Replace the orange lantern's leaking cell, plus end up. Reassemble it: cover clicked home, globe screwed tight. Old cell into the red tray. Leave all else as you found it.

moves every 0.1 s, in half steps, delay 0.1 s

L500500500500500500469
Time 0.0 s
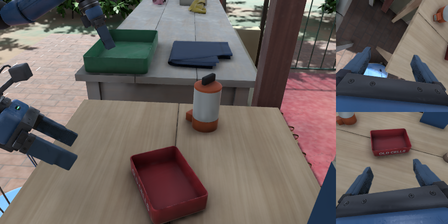C530 R455580353578561509528477407094e355553407 L451572483540590484526472407094e354549500

R508498509 L503506503496494501500
R520496523 L511516505491484501500
R535492544497498501500 L518526510480466502500
R547490565496496505500 L522530511465442504500
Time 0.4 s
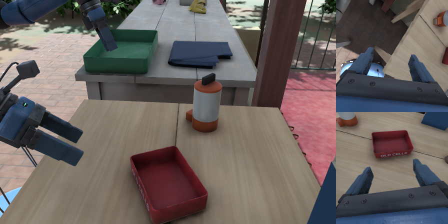C530 R458580357578562509528477407094e355553407 L452575484541590483534468412075e354549500

R552488581494494506500 L522530511454426507500
R553486587491492508500 L519526508450422507500
R550488589490490512500 L516522509446420511500
R546488589490488514500 L517520507446420513500
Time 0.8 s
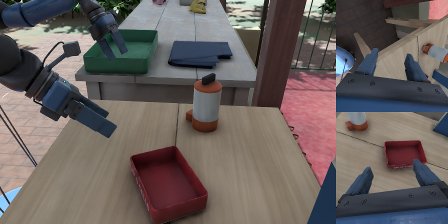C530 R469577374574567509535474410094e355553404 L457581486547585477574448458063e352550502

R543488593487484515500 L517520507443422514500
R540488594486482517500 L517520505441424515500
R536488595488480519500 L517520507440426517500
R533488596488478519500 L516522509440428517500
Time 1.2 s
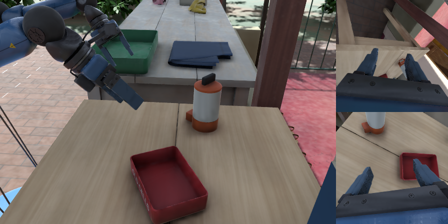C530 R479575395564576510548470418094e364553400 L461586487554579470584454530063e350550503

R531490597488478519500 L518526510440430519500
R526488598488478519500 L520528510440434519500
R522488599488476519500 L520526510452450514500
R519488600490476520500 L518526510470470510500
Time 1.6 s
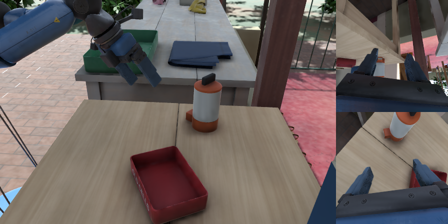C530 R485573416550586511565471430094e379552402 L465592489560572465559490580063e350550504

R517488601490476518500 L512518508486486504500
R515486601492478519500
R511486602495480517500 L500498500500500500500
R508486603495480515500
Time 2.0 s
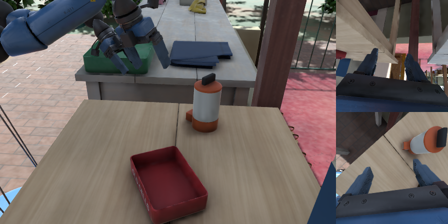C530 R489570439535593512580477445094e395546410 L467595491561570464551500586063e352550505

R504486602496482513500
R502486601496484511500 L498500499
R498486600498488508500
R495486597500492506500
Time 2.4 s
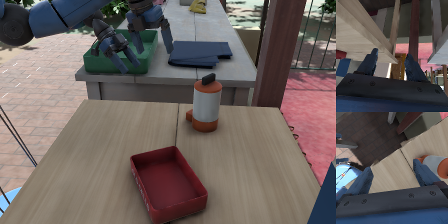C530 R490567461525596512588483456094e406539421 L467595491561571464551500586063e352550505

R494488582501494504500
R495492557
R497496530
R499496510
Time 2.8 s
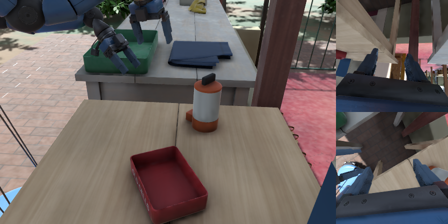C530 R489566477522597513590485459094e411533430 L467595491561571464551500586063e352550505

hold
R498500499
hold
hold
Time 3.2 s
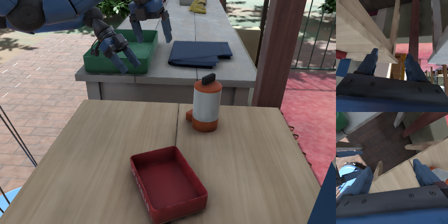C530 R489565478522597513590485459094e411533431 L467595491561571464551500586063e352550505

B501499499
B505496495
B510492489
B514490486
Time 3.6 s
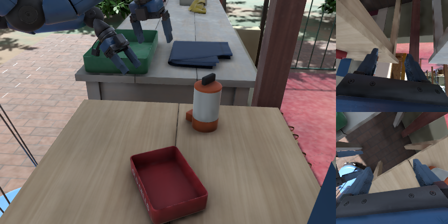C530 R490565476522597513590485459094e411533430 L469594489561570463552500585063e353550504

B512492489
hold
B500499499
B499500499
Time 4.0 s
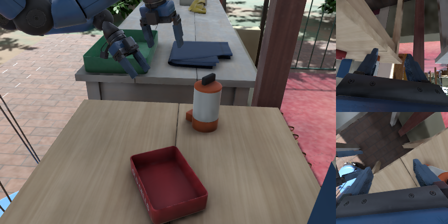C530 R498566469521597513589486456094e416533425 L477596483559571462554500584063e360550502

B501499498
B502499497
R507504496 B504497496
B505496496
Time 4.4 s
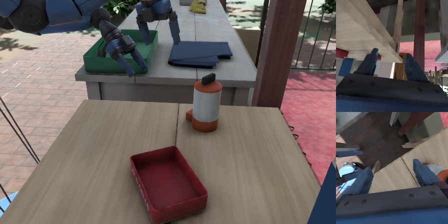C530 R495565469523597512588485456094e416533425 L475594482560570461555500584063e361550502

B506496495
B506496494
B506496494
B506495494
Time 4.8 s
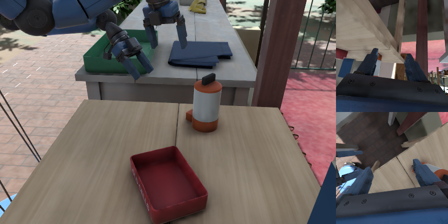C530 R501566464522597512588485454094e419533422 L480595478558571460556500583063e365550500

B506495493
B507495492
B508494492
B508494492
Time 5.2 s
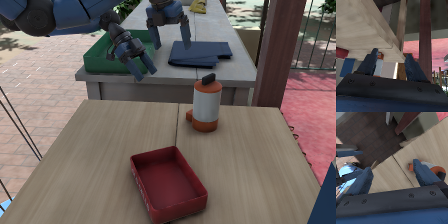C530 R504565459523597511587485452094e422533419 L483595474558571459558500581063e369550498

B508494492
B508494491
B508493491
B508494491
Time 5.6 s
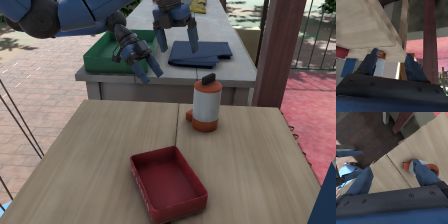C530 R508565453523597511585485450094e425533415 L488595468557571457560500580063e375550495

B509494491
B509494491
B509493492
B508494492
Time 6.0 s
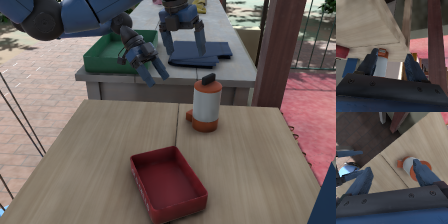C530 R513565447523597510584485448094e429533411 L494595462555571456562500578063e380550493

B507494492
B507495492
B507495493
B507495493
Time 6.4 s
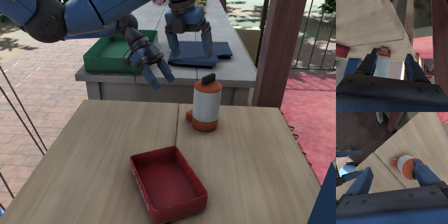C530 R517565441524597510583485446094e432533407 L498595457554571455564500577063e386550490

B506495494
B506496494
B505496495
B504497495
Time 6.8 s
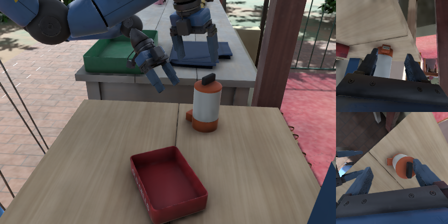C530 R520565436524597509582485444094e435533404 L501595453553571454566500575063e390550488

B503497496
B503498497
B502498498
B502499499
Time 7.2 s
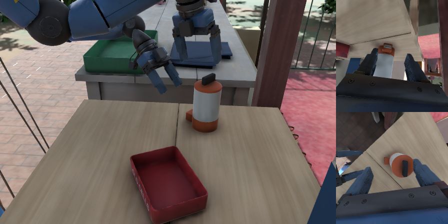C530 R522565433524597509581485443094e436533402 L503595450553571453566500575063e392550486

hold
hold
hold
hold
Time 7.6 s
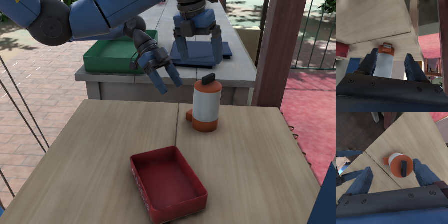C530 R522565433524597509581485443094e437533402 L504595450553571453567500575063e393550486

hold
hold
hold
hold
hold
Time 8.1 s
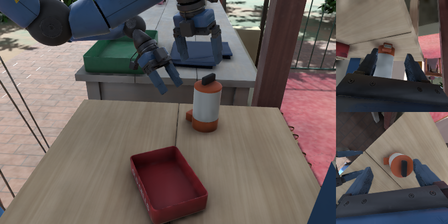C530 R522565433524597509581485443094e437533402 L503595450553571453567500575063e393550486

hold
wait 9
R500498500 L500498500
Re504508500 Le500512500
Re506518503 Le500524500
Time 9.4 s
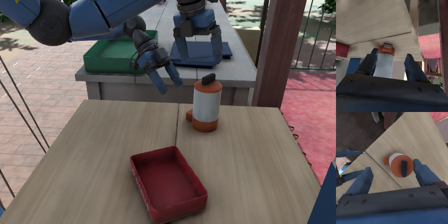C530 R522565433524597509581485443094e437533402 L503595450553571453567500575063e393550486

Re508522503 Le500530500
Re508520503 Le500528500
Re506518503 Le500524500
R500500500 L500500500
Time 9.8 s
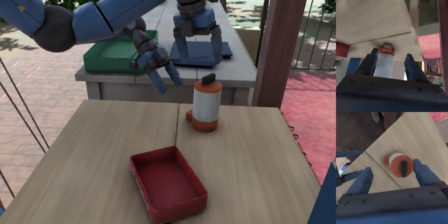C530 R522565433524597509581485443094e438537402 L503595450553571453566500575063e393556486

hold
hold
R498500500
hold
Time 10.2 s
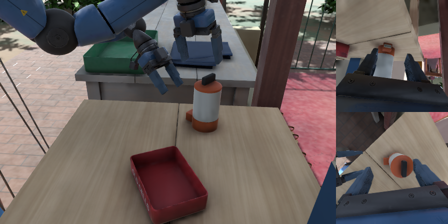C530 R522565433524597509581485443094e439538402 L503595450553571453567500575063e393557486

hold
R505508489500508504500 L510506483500502500500
R513518477501518512500 L524512466500504500500
R518528468500536522500 L540522448500508500500
R518534464497552530500 L551534439500512500500
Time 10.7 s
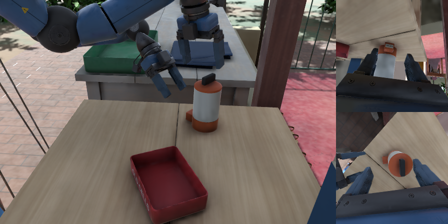C530 R524568430518598507576490435094e440537402 L507597445552570452568500573063e396556485

R513540469495552528500 L546540445
R511546475496544522500 L535540460500504500500
R504548486497528512500 L525534473
R498548498500514504500 L518526480
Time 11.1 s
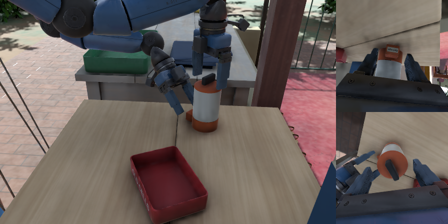C530 R527578424500600500549500413094e449528401 L517605434549571449572500569063e409550480

R496544502500506500500 L507514489
R498536500500504498500
R500522500
R500506500500502500500
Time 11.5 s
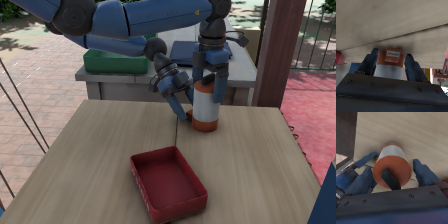C530 R526587424500600500544500410094e450527401 L518608432549570449572500569063e413548479

hold
hold
R500500500500500500474 L500500500500500500460
L500500500500500500460
L500498500500500500460
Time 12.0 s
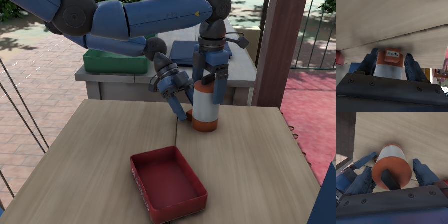C530 R527587424500600500544500410094e450527401 L518608432549571449572500569063e413548479

hold
L498500500500500500460
L498500500500500500464
hold
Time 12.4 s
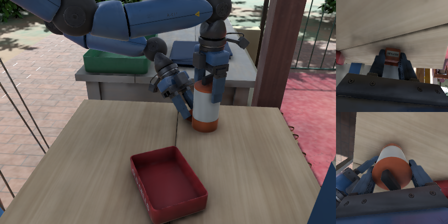C530 R527587424500600500544500410076e450527401 L518608432549571449572500569032e413548479

hold
R498498500500496500500
R498498500500476500490
R500498500500452500500
R500498500500426500500
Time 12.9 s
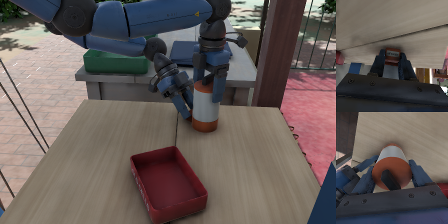C530 R527587424500600500554500416076e450527401 L518608432549570449572500570032e413548478

R500498500500406500500
R500498500500396500500
R500498500500394500500
R500498500500396500500
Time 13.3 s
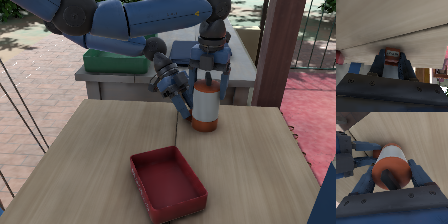C530 R527587424500600500596500471076e450527401 L518608432549571449572500569032e413548478

R500498500500396500500
R500498498500396500500
R500498498500396500500
R500498500500396500500
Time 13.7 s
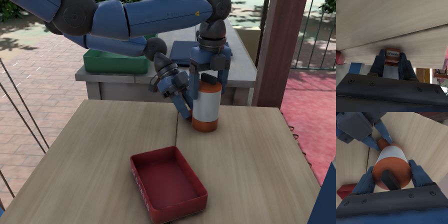C530 R526587424500600500588500548076e450527401 L518608432549571449572500569032e413548478

R500498500500396500500
R500498500500396500500
R500498500500396500500
R500498500500396500500
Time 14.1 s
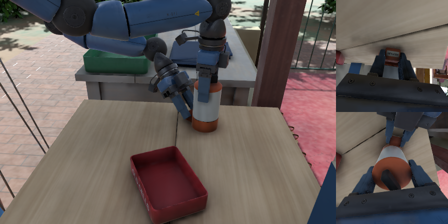C530 R526587424500600500527500596076e450527401 L518608432549571449572500570032e413548479

R500498500500394500500
R500498500500394500500 L500500500
R500498500500396500500
R500498500500396500500
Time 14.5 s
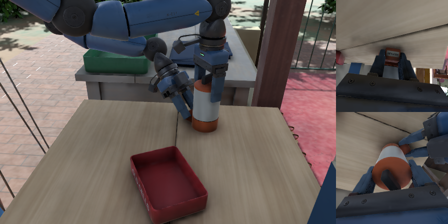C530 R526586424500600500450500587076e450527401 L518608432549570449572500569032e413548479

R500498500500396500500
R500498500500396500500
R500498500500396500500
R500498500500396500500
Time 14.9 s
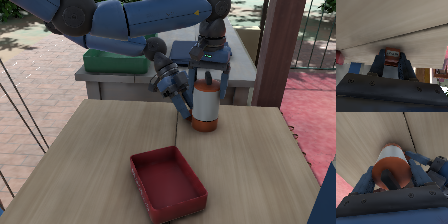C530 R526586424500600500403500525076e450528401 L518608432549570449572500569032e413548479

R500498500500396500500
R500498500500396500500
R500498500500396500500
R500498500500396500500
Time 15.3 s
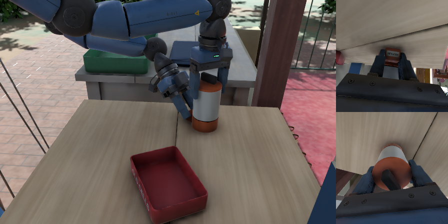C530 R527586424500600500414500449076e450527401 L518608432549571449572500569032e413548479

R500498500500396500500
R500498500500396500500
R500498500500400500500
R500498500500420500500
